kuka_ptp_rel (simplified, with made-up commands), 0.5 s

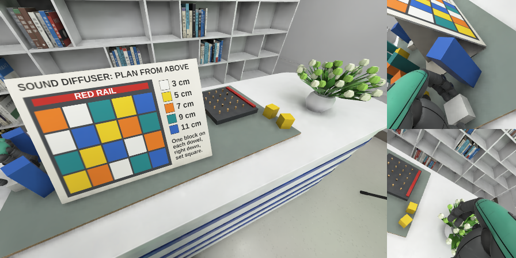R joints -7 128 50 52 121 -87 -16, 579 -467 403, -1 1 -100, 98 20 -1, 63, tips 15 8 125, 24 86 126, 6 85 125, -10 40 66, -21 39 59. L joints 142 103 -117 96 118 -80 -70, 438 473 45, 0 -1 -100, -47 88 -1, 44, tips 15 -17 124, 24 -76 126, 7 -76 125, -10 -40 66, -22 -39 59. Torso joints 94. Base. Head 0 22. Camera 245 0 386, 75 0 -66, 0 -100 0

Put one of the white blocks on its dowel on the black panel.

R: GRIP(62.9)
L: PTP_REL {A1 -0.16, A2 -0.05, A3 0.56, A4 0.20, A5 0.03, A6 -0.24, A7 0.38}
L: GRIP(19.3)
L: SET_thumb({thumb_x 4.2, thumb_y -39.7, thumb_z -15.8})
L: SET_index({index_x -2.1, index_y 20.4, index_z -6.0})
L: SET_middle({middle_x -1.7, middle_y 19.4, middle_z -8.2})
L: SET_ring({ring_x 0.1, ring_y 0.1, ring_z -3.3})
L: SET_little({little_x 1.0, little_y -0.1, little_z -3.0})
